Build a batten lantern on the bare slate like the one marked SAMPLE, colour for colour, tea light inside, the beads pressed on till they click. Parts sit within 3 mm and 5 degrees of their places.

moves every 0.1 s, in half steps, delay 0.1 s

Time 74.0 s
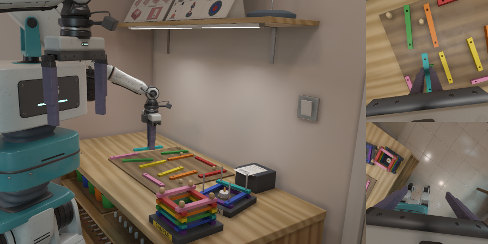C513 R443545439500600500452500412128e384491394 L466627649500600501543501410017e401528627

L554468409498526499500
L553470408498526499500
L553472408498526499500e541502506
L553474408497528501500e547508507
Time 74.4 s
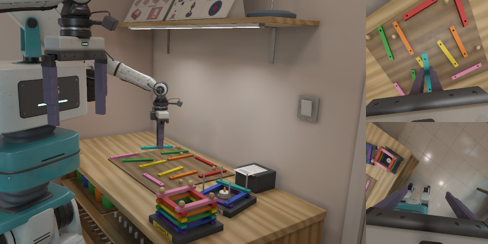C513 R443545439500600500452500412128e384491394 L479619627500600501521501402017e410525628

L555474407498528499500e557512506
L555476407500526500500e565514504
L555478407500526500500e571520503
L554480406500526500500
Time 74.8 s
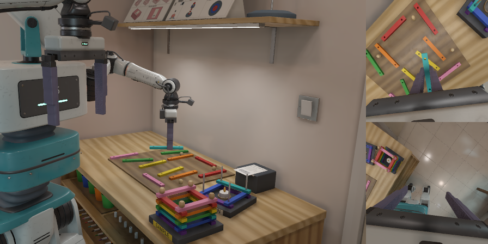C513 R443545439500600500452500412128e384491394 L489614609500600501504501400017e420527629

L554482406498526499500
L554484406497528501500
L555486407498528499500
L556490406500526500500
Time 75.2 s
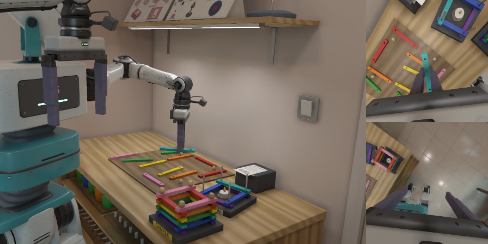C513 R443545439500600500452500412128e384491394 L501610589500600500483500401017e438532627

L556492406500526500500
L555496405500526500500
L554500406498526499500
L555502407499528497500
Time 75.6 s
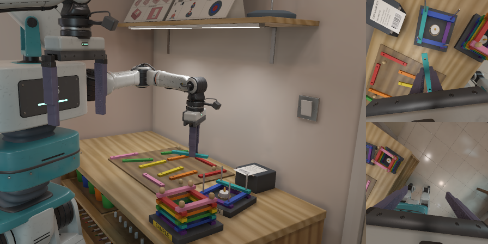C513 R443545439500600500452500412128e384491394 L513608568499600501464500407017e459540619

L556504406501528498500
L556508406500526500500
L552512410498524499500e565520422
L546516418499524497500e551512430
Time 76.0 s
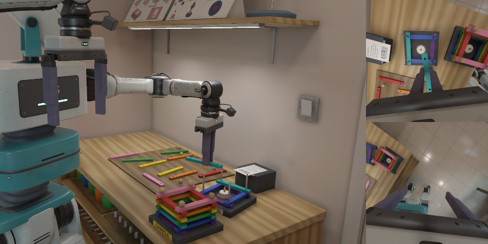C513 R443545439500600500452500412128e384491394 L525609547499600501445500416017e477548603

L536514440499518497500
L523512462499512497500
L512508479498506499500
L505504491
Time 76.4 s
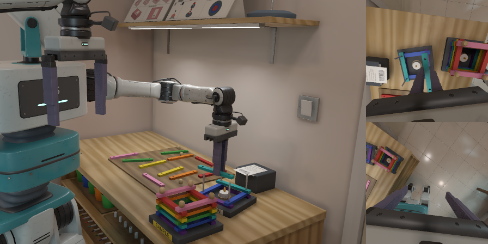C513 R443545439500600500452500412128e384491394 L533612534500600501434501425017e486550591

hold
hold
hold
hold
L500508500
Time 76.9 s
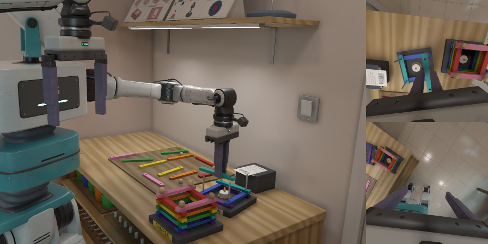C513 R443545439500600500452500412128e384491394 L534612532500600500434500425017e486551590

L499518502500502500500
L499524502
L500530500
L500546500
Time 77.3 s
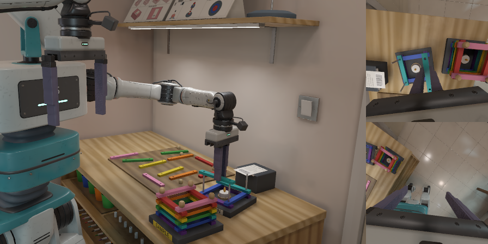C513 R443545439500600500452500412128e384491394 L534616533500600500433500426017e486552590

L500562500
L500562500
L500552500
L500534500
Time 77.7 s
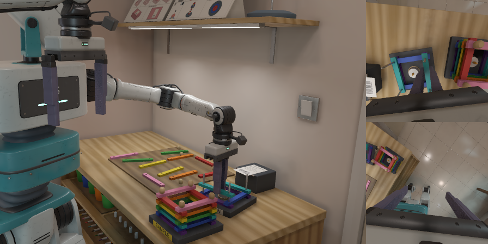C513 R443545439500600500452500412128e384491394 L534630533500600500433500426017e486556589

L500520500
L500510500
hold
hold
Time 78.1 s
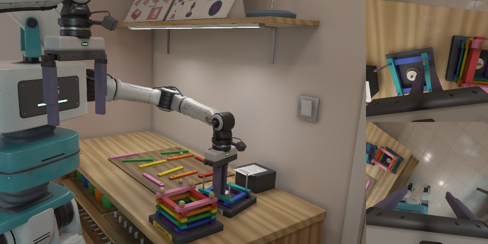C513 R442545439500600500452500412128e384491394 L534632533500600500433500426017e485557589

L500502500500500500510
hold
hold
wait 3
L500490500
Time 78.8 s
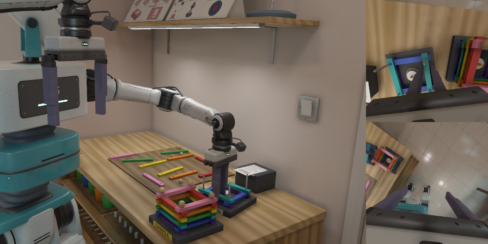C513 R443545439500600500452500412128e384491394 L534633533500600500433500426027e485557589

L500476500
L498452503502496501500
L493424508502492501500
L483412525501486503500
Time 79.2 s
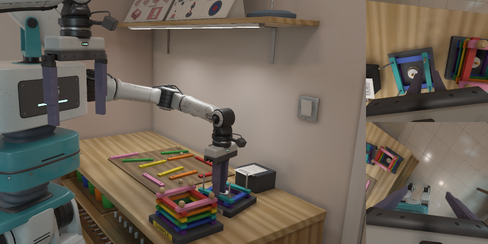C513 R443545439500600500452500412128e384491394 L534627533500600501434500425027e485556590

L465420547502484504500
L452438565504482505500
L443456576504482505500
L436472583501482505500
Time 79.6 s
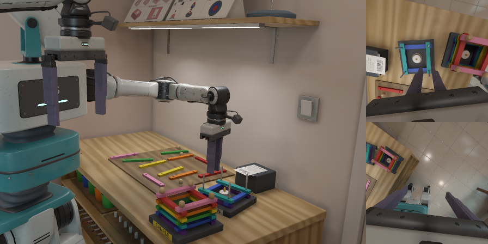C513 R443545439500600500452500412128e384491394 L527610542498600502443501418027e481549599

L434486587501482505500
L434494587503482507500
L434498587503482507500
L434502587503482507500
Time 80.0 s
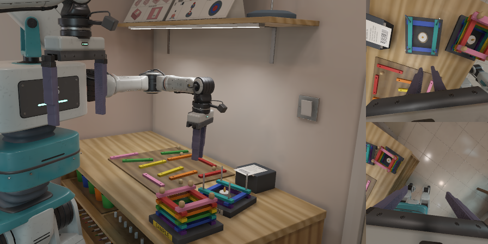C513 R443545439500600500452500412128e384491394 L511606563494600503456500410027e462541617

L434502587501482505500
L435500585501484505500e410468542
L435500585501484505500
L435500585501482505500
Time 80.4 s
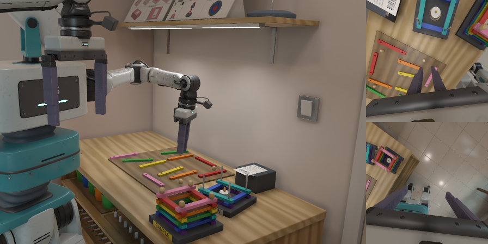C513 R443545439500600500452500412128e384491394 L499606579491600503467500406027e447535625

L434500587503482507500
L434500587501482505500
L435500585501482505500e413480506
L434500587501482505500
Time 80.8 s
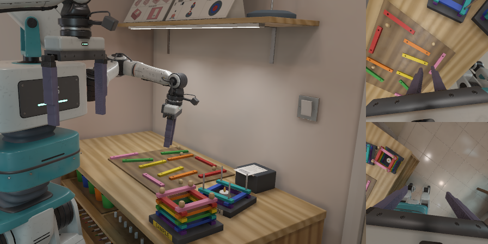C513 R443545439500600500452500412128e384491394 L485606598487599503480500402027e427528629

L434500587501482505500
L434502587501482505500
L435504585501484505500e439490489
L437512586501484505500e448498490
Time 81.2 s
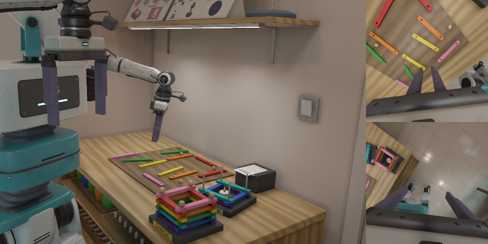C513 R443545439500600500452500412128e384491394 L468607619483599501495500400027e406524627

L438524584501482505500e457500490
L442542577501482505500e471506494
L448558567501482505500e482514499
L461572554500482504500
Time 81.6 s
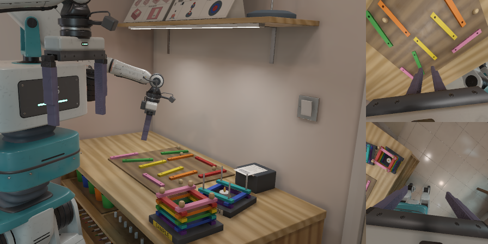C513 R442545439500600500452500412128e384491394 L457612635480598498507500400027e399524626

L473582537500484504500
L485576521501488503500
L494554510502492501500e516524508
L498532503502494501500e507518504
